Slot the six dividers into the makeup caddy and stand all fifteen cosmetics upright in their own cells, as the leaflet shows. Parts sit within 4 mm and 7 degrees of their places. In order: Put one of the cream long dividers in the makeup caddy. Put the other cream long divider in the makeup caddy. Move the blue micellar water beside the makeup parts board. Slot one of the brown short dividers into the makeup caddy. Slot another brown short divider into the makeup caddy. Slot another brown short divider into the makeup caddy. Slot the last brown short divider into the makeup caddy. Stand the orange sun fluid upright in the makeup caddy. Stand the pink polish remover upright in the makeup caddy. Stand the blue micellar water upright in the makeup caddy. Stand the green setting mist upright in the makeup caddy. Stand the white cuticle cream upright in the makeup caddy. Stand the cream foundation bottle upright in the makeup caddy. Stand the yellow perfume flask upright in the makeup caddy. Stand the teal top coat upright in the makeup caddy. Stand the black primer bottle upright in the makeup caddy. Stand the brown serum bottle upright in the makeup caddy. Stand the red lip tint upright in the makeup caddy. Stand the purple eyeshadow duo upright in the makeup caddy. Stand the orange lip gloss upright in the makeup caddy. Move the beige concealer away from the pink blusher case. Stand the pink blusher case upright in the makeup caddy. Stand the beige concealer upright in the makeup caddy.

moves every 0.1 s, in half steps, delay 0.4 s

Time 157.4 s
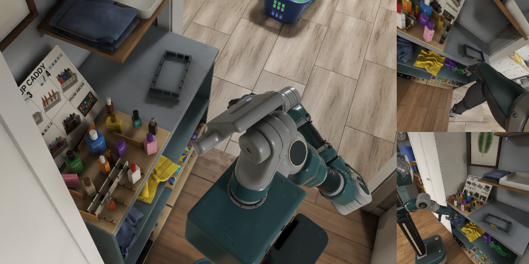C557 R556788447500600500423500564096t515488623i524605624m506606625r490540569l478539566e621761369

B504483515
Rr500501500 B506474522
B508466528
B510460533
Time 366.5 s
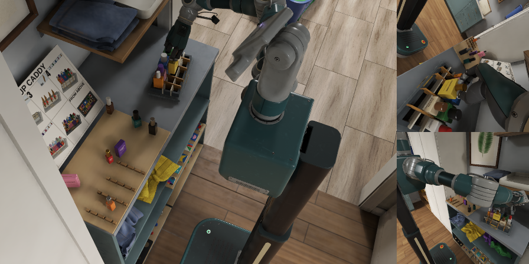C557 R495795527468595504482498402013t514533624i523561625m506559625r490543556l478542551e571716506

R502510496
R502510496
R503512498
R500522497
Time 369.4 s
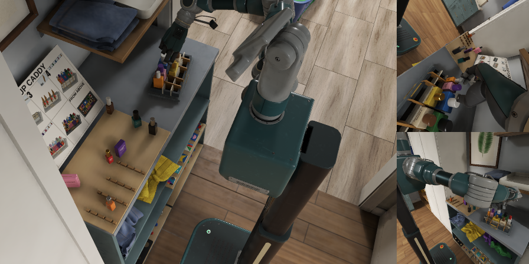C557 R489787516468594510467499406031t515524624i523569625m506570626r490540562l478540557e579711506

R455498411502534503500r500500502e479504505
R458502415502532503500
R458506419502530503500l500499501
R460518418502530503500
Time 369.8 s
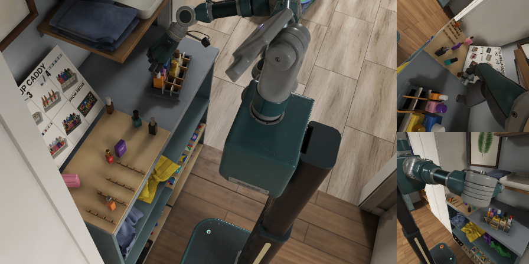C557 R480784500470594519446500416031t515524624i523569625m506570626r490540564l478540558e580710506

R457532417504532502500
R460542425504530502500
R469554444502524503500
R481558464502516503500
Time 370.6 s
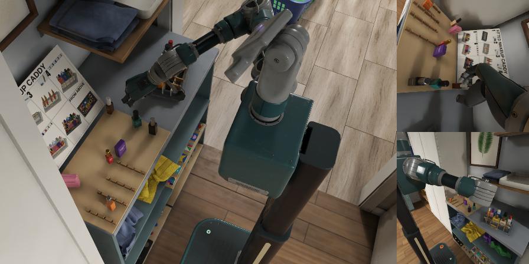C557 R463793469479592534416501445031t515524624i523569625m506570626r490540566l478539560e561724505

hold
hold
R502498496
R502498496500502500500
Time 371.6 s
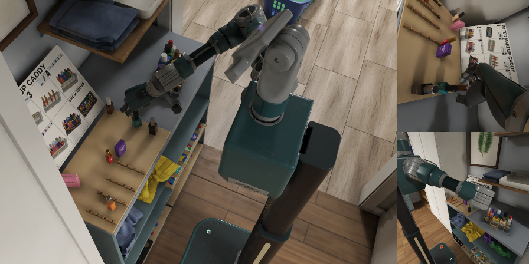C557 R462802467480591535414501449031t515524624i523569625m506570626r490540566l478539560e558730503

R503538498
R502530499
R500518497
R500506497
hold
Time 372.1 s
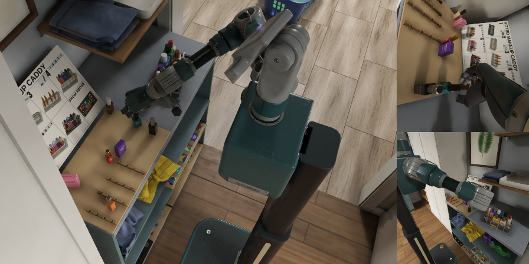C557 R462806467481591536413501451031t515524624i523569625m506570626r490540566l478539560e557733502

hold
Rt500503500i500497500m500496500
Rt500505500i500495500m500494500
Rt500505500m500494500
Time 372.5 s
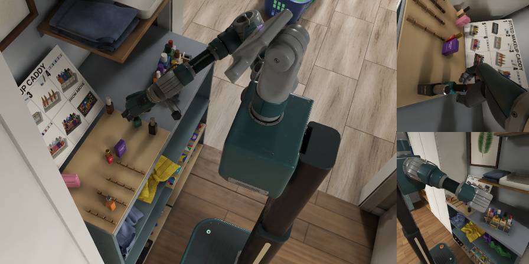C557 R462810467481591536413501451031t515524624i523569625m506570626r490540566l478539560e557735502

Rt500505500i500495500m500494500
Rt500505500i500495500m500494500
Rt500504500i500495500m500494499
Rt500500499i500495500m500499499
Rt500504499i500499500m500497499
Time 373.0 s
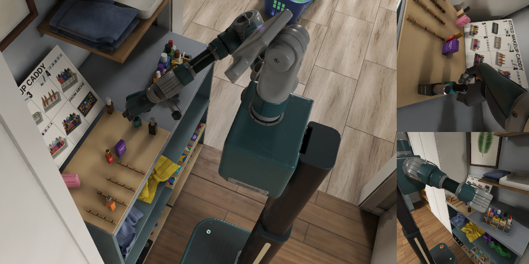C557 R462810467481591536413501451022t515528624i523565625m506565626r490540566l478539560e557735502

Rt501511497i499497499m500495498r500501499l500501498
Rt501518495i499495498m500492497r500500497l501500497
Rt501514496l501501497
R500498497r500500497l501501497
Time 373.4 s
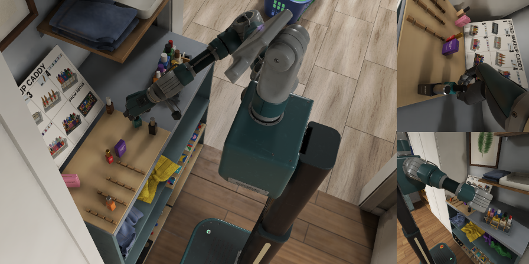C557 R462810467481591536413501451016t515530625i524560626m506561626r490540566l478539560e557735502

R500494497m499492497r500500497
R500488497l500500498
R502484496r500500497l500500498
R502480496
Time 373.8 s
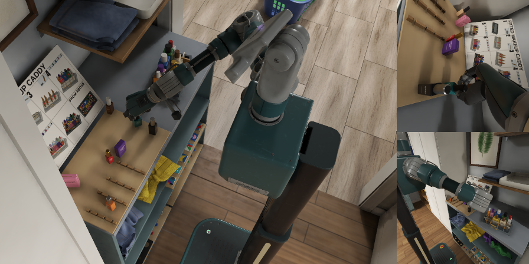C557 R462810467481591536413501451014t515532624i524560626m507561626r490540563l479539557e557735502

R500478497r500501497l500501498
R500484497
hold
Ri499494498r500501498l500501498
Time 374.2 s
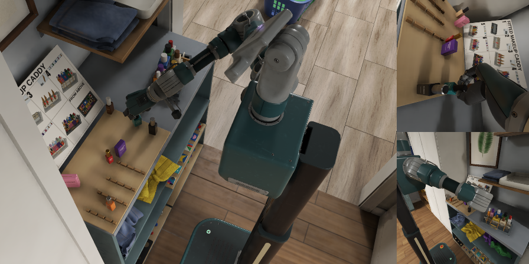C557 R462808467481591536413501451014t515532624i524560626m506560626r490540560l479540555e557734502

hold
R502496499
R502484499r499501499e502486506
R504468499e506478508
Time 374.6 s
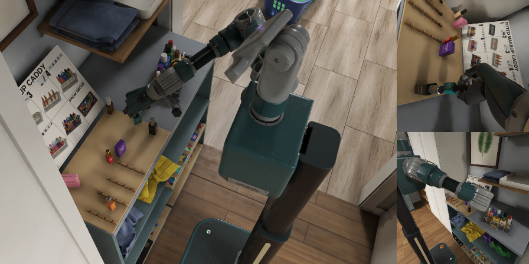C557 R462805467481591536413501451014t515532624i524560625m506560626r490541557l478542551e558732503

R513448501500496500500e518466511
R525434504500490500500e532452514
R545428514500484500500
R564432523500476500500t501513496r500501500
R579446534499470498500t501515495i499493497m500492496
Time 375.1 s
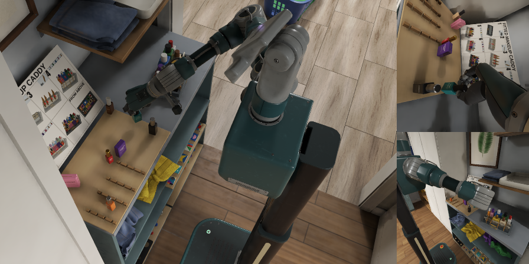C557 R463801467481591536413501450014t515532624i524560625m506560626r490542556l478542551e558730503

R582462542498466497500t501517495i499492497m500491496
R571476547496466498500m499490496
R558488549497468500500
R547494558499470498500
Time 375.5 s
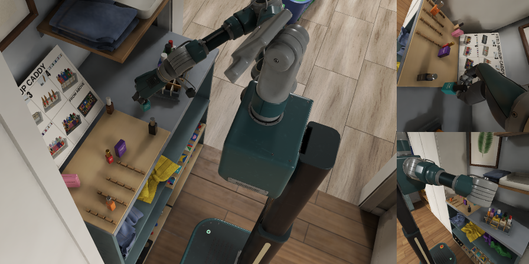C557 R475786472476591532423502437014t515532624i524560625m506560626r490543556l478542551e574714506

R540498565499468498500
R533498573499466498500
R523498582499464498500t501512496i498495498m500493497
R514500591499464498500t501514496i498494498
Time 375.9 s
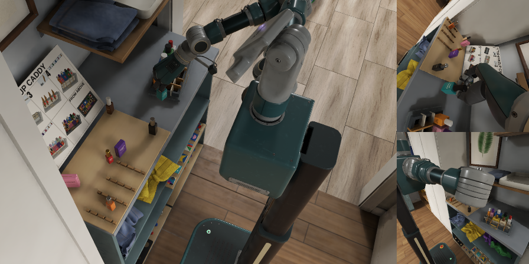C557 R488783483470592524439501421013t515532624i524559625m506560626r490543556l478542551e589705504

R506506597497464500500t501516495i498493498m500492496
R501520583499470498500t502518494m500491496
R499544553500480500500i499492497
R501558522502490499500
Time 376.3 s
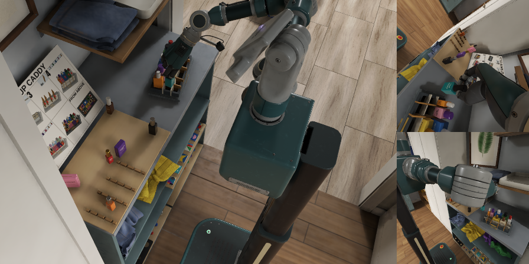C557 R493783500466593515461501408013t515532624i523560625m506560626r490543556l478542551e589705503

R504550505t501515496i499493498m500492497
R503532498t501513496i499495498m500493497
R502514496t500512496
hold
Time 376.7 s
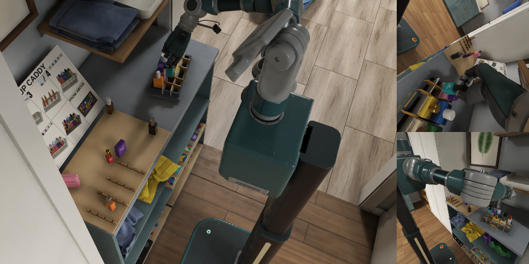C557 R493789513464593508475499403013t515532624i523559625m506560626r490543556l478542551e582709505

R502498499
hold
hold
hold
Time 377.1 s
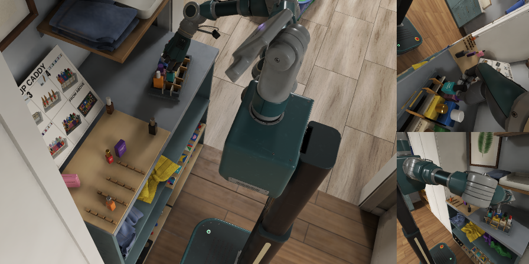C557 R493795513465593509476500403013t515532624i524559625m506560626r490543556l478542551e579712506

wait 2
R500504503
R497508510500502500500
hold
R498500501
R500498497
hold
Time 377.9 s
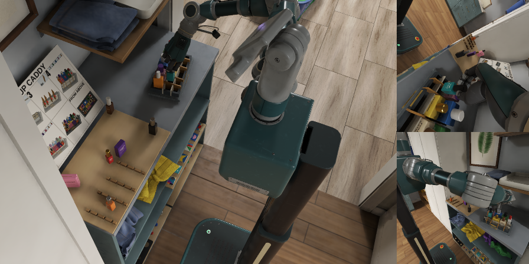C557 R493795514465593509476500403013t515531624i524559625m506560626r490543556l478542551e579712506

hold
hold
hold
hold
hold
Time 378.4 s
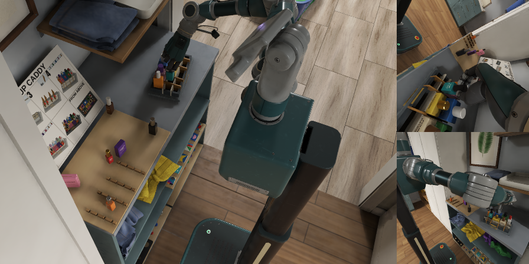C557 R493797515465593509475500403013t515531624i524559625m506560626r490543556l478542551e578713506

hold
R500502497
R500508497
R500512497
R502512496
R502510496
R502512496
R500522497e484504502
R500532497
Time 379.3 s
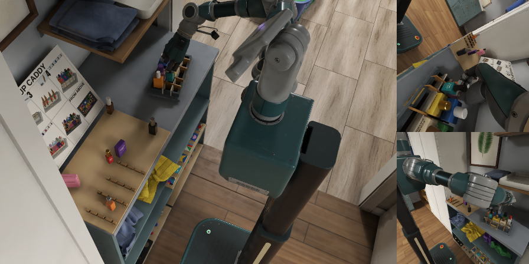C557 R492798515465593509475500403013t515531624i524559625m506560626r490543556l478542551e577713506

R500532497
R503532498
R500520497
R502510496
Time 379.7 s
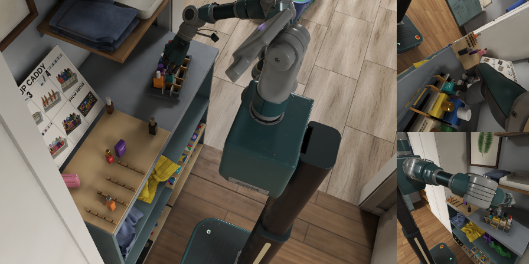C557 R493803515465593509475500403013t515531624i524559625m506560626r490543556l478542551e574715506

hold
hold
hold
Rt501510498i499496499m500495498
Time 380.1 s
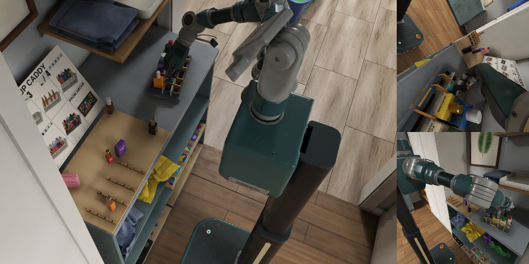C557 R492808515465593509475500403013t515531624i524559625m506560626r490543556l478542551e572717506

Rt500503499i500499499m500498499
R500498497t500499500i500501500m500501500
R500494497t500499500i500501500m500501500
R500484497t500498500i500502500m500502500
R500476497t500498500i500503500m500502500
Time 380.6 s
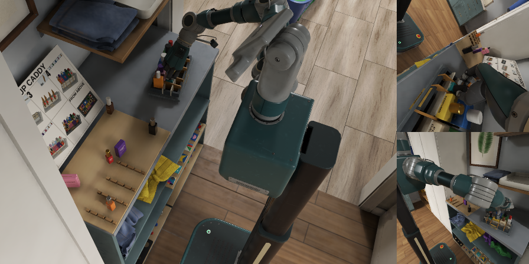C557 R493808515465593509475500403014t515531624i523560625m506560626r490543556l478542551e573717506

R500480497t500497500i500503500m500503500
Rt500498500
Rt500499500i500502501m500503500r500499502l500500502
R500498497m500502499r500498506l501498505
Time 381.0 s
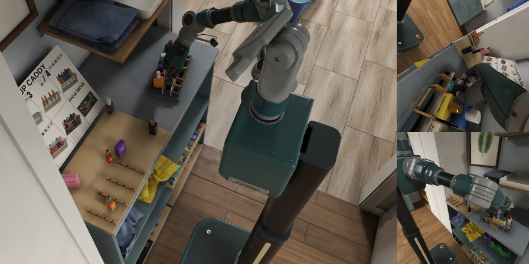C557 R493807515465593509475500403018t515529624i524561625m506562626r490543556l478542551e573716506

R502494496t500499500i500503500m500503499r500499504l500498503
R501480494500502500500r500499503l501498505
R500464493500506500500i500502500r500498504l500499504
R497456485500514497500l501499504
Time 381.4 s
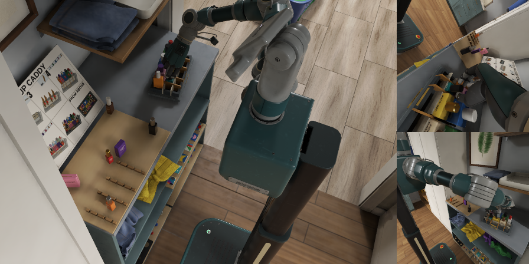C557 R492805515465593509475500403024t515527624i524565626m506566626r490542558l478541553e574715506

R494460475498524494500
R492474469497532492500r500500502
R491486467497536492500
R491494467497536492500r500501501
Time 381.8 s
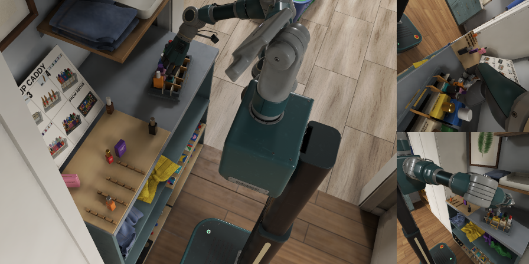C557 R492799514466593511470500405027t514526624i524567625m506568625r490539564l478539558e577713506

R491498467495536494500r500501501
R491498467495536494500
R493498466494536492500
R491498464493538493500
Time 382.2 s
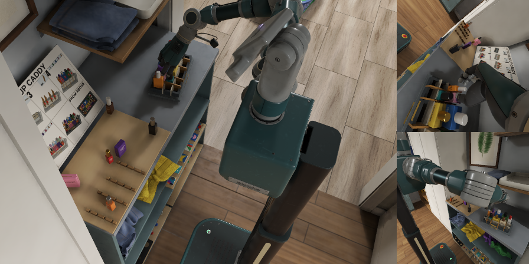C557 R491796509474595515451500413027t514526624i524567626m506568625r490539565l479539559e581710506

R493498466494538495500
R491498467494536495500
R491498467492536496500
R490498465492538496500
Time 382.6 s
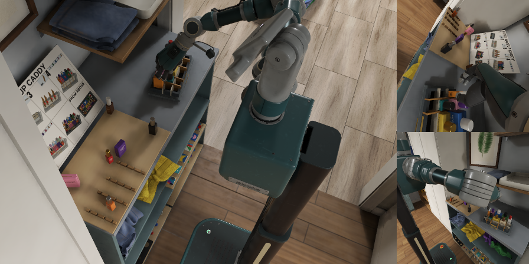C557 R489796502484597517427501431027t514526624i524567626m506568625r490540566l479539559e583709505

R493498466492538496500
R491498467490538497500
R491498467490536497500
R491498467492536499500
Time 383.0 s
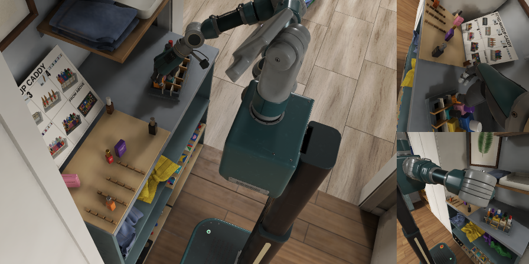C557 R487796497491598516414500450027t514526624i524567626m506568625r490540566l479539559e583709505

R493500466492538499500
R494500467492538499500
R492498469492538499500
R492498469492538499500
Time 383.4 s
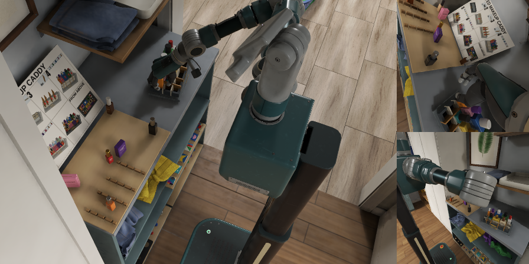C557 R485796490497599511404500474027t514526624i524567626m506568625r490540566l479539559e581710505

R492500469491538501500e482510503
R494500467491536501500e480510502
R492498469491536501500e480512502
R494498467491536501500
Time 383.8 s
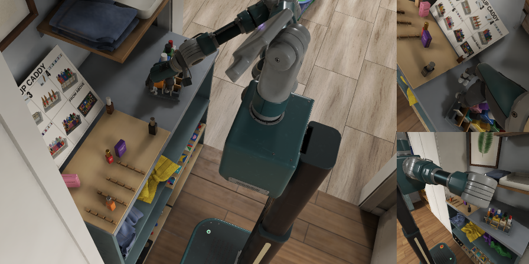C557 R484796484500600506400500501027t514526624i524567626m506568625r490540566l479539559e579712506

R494500467492538503500
R494500467491538504500
R494498467492536506500
R495500469494536505500
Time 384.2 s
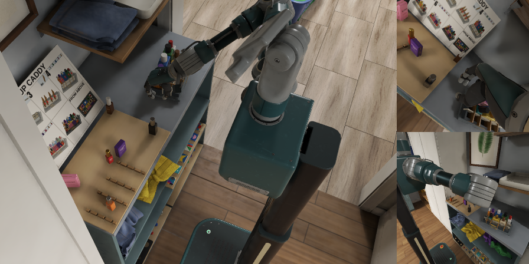C557 R482796478500600499404500527027t514526624i524567626m506568625r490540566l479539559e575715506

R495500469494536505500
R495500469494536505500
R494500467494536505500
R495500466495536506500
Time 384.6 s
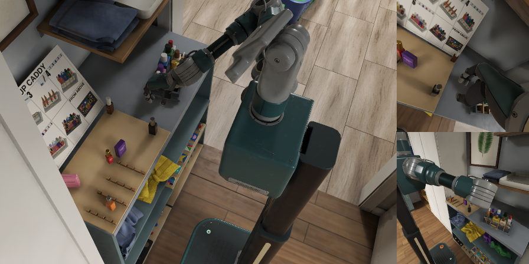C557 R480796471496600494414499551027t514526624i524567626m506568625r490540566l479539559e570720506

R494500467495536506500e461530491
R496502471495534506500e463528490
R496506474496528505500
R498516480498520504500
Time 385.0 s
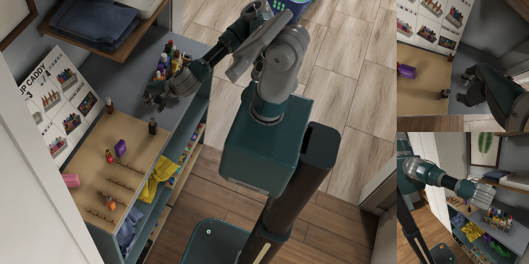C557 R479796465490599491431499572027t514526624i524567626m506568625r490540566l479539559e563726505

R498522487500512503500
R501518494
R502506496500502500500
hold
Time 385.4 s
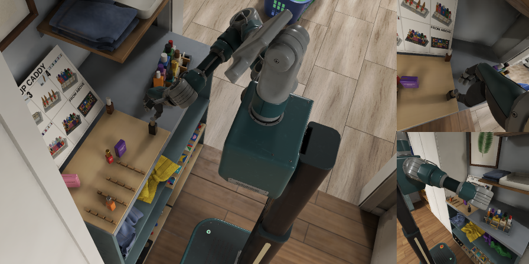C557 R477797460483598490448500586027t514526624i524567626m506568625r490540566l479539559e555733502

hold
hold
hold
hold
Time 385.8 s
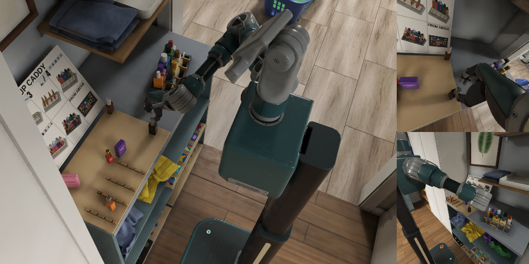C557 R477800459482598491452499588027t514526624i524567626m506568625r490540566l479539559e553736501

R504508499
R507518500
R506530498
R503532498
R500522497
R500510497
hold
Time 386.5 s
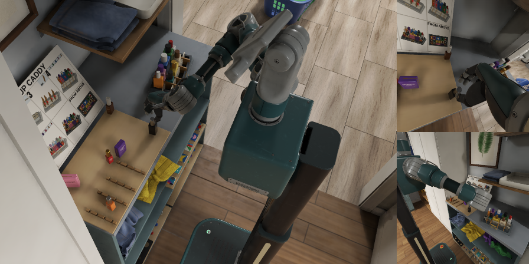C557 R478802459482598491452499588027t514526624i524567626m506568625r490540566l479539559e553737501

hold
hold
Rt501505500i500495500m500495500
R500500497
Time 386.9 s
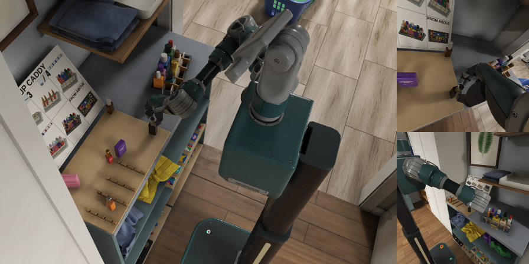C557 R478806459482598491452499588027t514526624i524567626m506568625r490540566l479539559e553739500

Ri500494500
Rt500504500i500494500m500495500
Rt500504500i500494500
Rt500504500i500494500m500495500
Rt500499500i500499499m500495500
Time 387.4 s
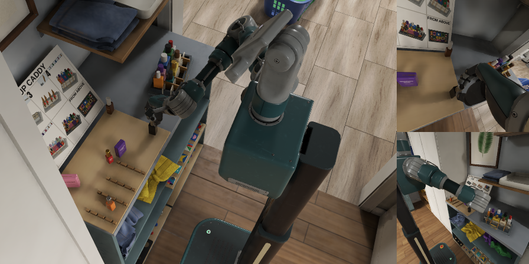C557 R478807459482598491452499588018t515531624i524563626m506563625r490540566l479539559e553739500

Rm500495500
Rt500506498i499495498m500499499
R502498499t501514496i499492498m500499498r500500498l500501499
R503494498t501517495i499491498m500498497r500500497l501500497
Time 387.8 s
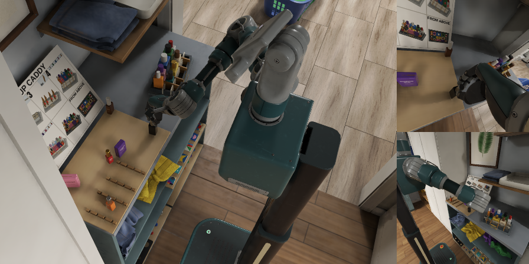C557 R478807459482598491452499588012t515532625i524559626m506559626r490540566l479539559e553739500

R502486496t502515496m500496498
R500480497t502513496m500495498r500500497l501501497
R500478497t503512497i497491497m500494498r500500497l501500497
R500482497
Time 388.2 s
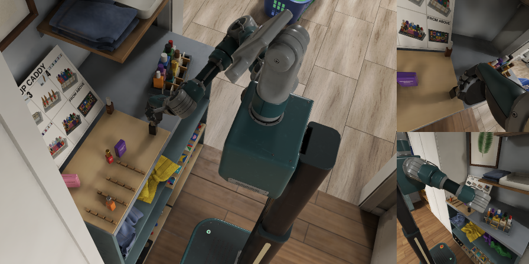C557 R478806459482598491452499588011t514533624i524558626m506559625r490540565l479539559e554739500

R500490497r500500497l500500498
hold
hold
R502482499t503513496m500496498r500501498l500501498e502486506
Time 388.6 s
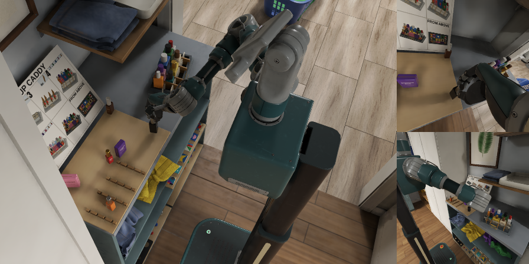C557 R478803459482598491452499588010t514533624i525558626m506558625r490540561l479540555e554738500

R503462500e504474512
R505438511
R508424524r500501498l500501499
R514418547
